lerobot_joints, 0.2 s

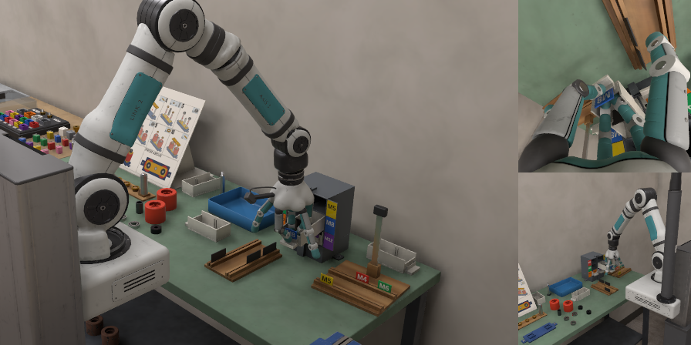R joints 12 23 116 2 36 -17, 543 -101 109, 10 0 -99, 99 5 10, 4, tips 0 -11 145, 89 -29 145, 6 8 148, -5 8 148, -95 -31 143. Torso joints 710. Base. Camera -561 -976 852, 69 62 -38, 68 -73 4
{"j1.pos": 12.5, "j2.pos": 22.7, "j3.pos": 116.1, "j4.pos": 1.9, "j5.pos": 35.5, "j6.pos": -16.9, "grip.pos": 3, "thumb_x.pos": 0.0, "thumb_y.pos": -10.7, "thumb_z.pos": 145.2, "index_x.pos": 89.3, "index_y.pos": -28.8, "index_z.pos": 144.8, "middle_x.pos": 5.9, "middle_y.pos": 8.0, "middle_z.pos": 147.6, "ring_x.pos": -4.6, "ring_y.pos": 8.4, "ring_z.pos": 147.6, "little_x.pos": -94.8, "little_y.pos": -31.0, "little_z.pos": 143.2, "t1.pos": 710.4, "forward.pos": 0.0, "left.pos": 0.0, "turn_left.pos": 0.0}

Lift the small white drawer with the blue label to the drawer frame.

{"j1.pos": 11.9, "j2.pos": 23.6, "j3.pos": 114.1, "j4.pos": 1.1, "j5.pos": 38.0, "j6.pos": -14.5, "grip.pos": 8, "thumb_x.pos": 0.0, "thumb_y.pos": 12.3, "thumb_z.pos": 128.3, "index_x.pos": 89.0, "index_y.pos": -28.6, "index_z.pos": 145.0, "middle_x.pos": -6.9, "middle_y.pos": -12.0, "middle_z.pos": 130.5, "ring_x.pos": 8.5, "ring_y.pos": -12.1, "ring_z.pos": 130.7, "little_x.pos": -99.5, "little_y.pos": -32.6, "little_z.pos": 139.7, "t1.pos": 710.4, "forward.pos": 0.0, "left.pos": 0.0, "turn_left.pos": 0.0}
